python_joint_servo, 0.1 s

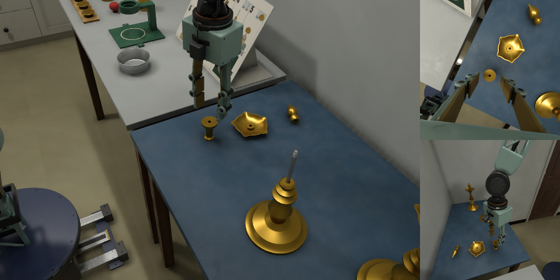R joints -68 49 109 0 23 136, 311 684 121, 0 0 -100, 93 38 0, 68. Torso joints 235. Camera 970 332 730, -63 34 -70, 46 89 2
arm.servo_j([-1.182, 0.853, 1.895, -0.005, 0.397, 2.372])
arm.gripper.move(0.068)
torso.move(0.235)

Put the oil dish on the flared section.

arm.servo_j([-1.182, 0.872, 1.894, -0.003, 0.380, 2.371])
